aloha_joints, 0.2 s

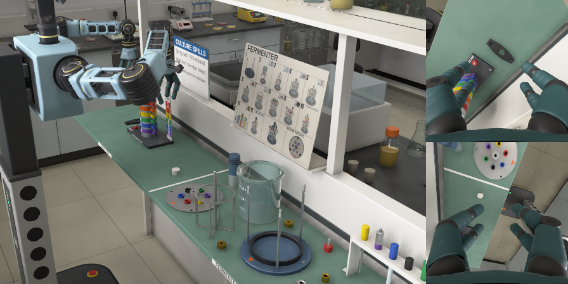R joints 114 75 -89 130 -70 103 40, 346 -257 350, 1 1 -100, -95 -30 -1, 41, tips 18 -27 131, 19 30 131, -19 30 131, -19 -31 132. L joints 98 68 -99 88 -87 89 57, 496 402 230, -1 0 -100, 79 61 -1, 76, tips 18 45 130, 19 -48 131, -19 -48 131, -19 48 131. Torso joints 757. Base. Camera -375 -1780 925, 47 78 -41, 86 -52 0
[1.704, 1.181, -1.723, 1.535, -1.518, 1.548, 1.003, 0.68, 0.018, 0.045, 0.130, 0.019, -0.048, 0.131, -0.019, -0.048, 0.131, -0.019, 0.048, 0.131, 1.988, 1.305, -1.555, 2.262, -1.214, 1.803, 0.694, 0.37, 0.018, -0.027, 0.131, 0.019, 0.030, 0.131, -0.019, 0.030, 0.131, -0.019, -0.031, 0.132, 0.757, 0.000, 0.000, 0.000]

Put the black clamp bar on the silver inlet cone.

[1.563, 1.120, -1.764, 1.451, -1.550, 1.369, 1.384, 0.52, 0.018, 0.038, 0.120, 0.019, -0.034, 0.117, -0.019, -0.034, 0.117, -0.019, 0.034, 0.117, 1.989, 1.567, -1.522, 2.259, -1.262, 1.922, 0.483, 0.18, 0.018, -0.017, 0.131, 0.019, 0.017, 0.131, -0.019, 0.018, 0.131, -0.019, -0.018, 0.132, 0.757, 0.000, 0.000, 0.000]
